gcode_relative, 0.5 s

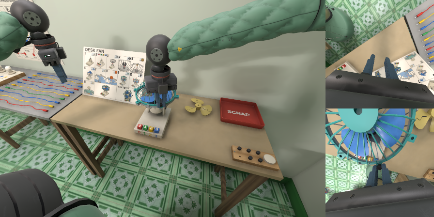R 530 194 171, 1 0 -100, 57 -82 1, 12. L 458 603 246, 0 0 -100, 65 76 0, 28. Camera 136 36 509, 71 27 -65, 36 -93 0

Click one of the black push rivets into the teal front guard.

T1 G91 G1 X1.1 Y1.1 Z9.1 A0.3 B0.1 C0.0 S25.0
T2 G91 G1 X0.5 Y1.2 Z-0.9
